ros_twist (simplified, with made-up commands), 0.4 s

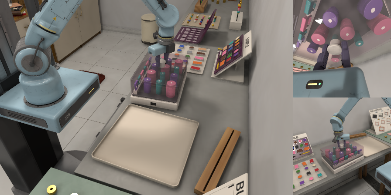R 466 307 141, 0 0 -100, 56 83 0, 33. Camera 692 -574 633, -26 75 -61, 94 33 0

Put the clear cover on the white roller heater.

twist: {linear: {x: -0.002, y: -0.001, z: -0.029}, angular: {x: 0.00, y: 0.00, z: 0.00}}
gripper: {position: 0.000}
